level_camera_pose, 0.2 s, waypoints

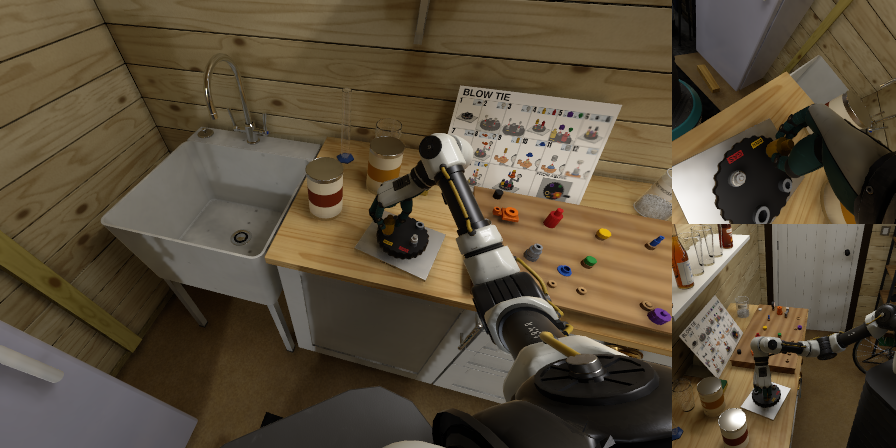R 134 558 503, 0 100 0, -100 0 0, 22, tips 16 27 124, 23 63 126, 6 65 125, -10 43 56, -22 42 51. Base. Head -21 48. Camera 1548, 0 75 67, 100 0 0
R533640376500600500400500500022t500500500i500500500m500500500r500500500l500500500 B500500500 E500500

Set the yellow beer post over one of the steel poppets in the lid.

R534640376501600500405501533007t502516496i498490497m500493497l501499501
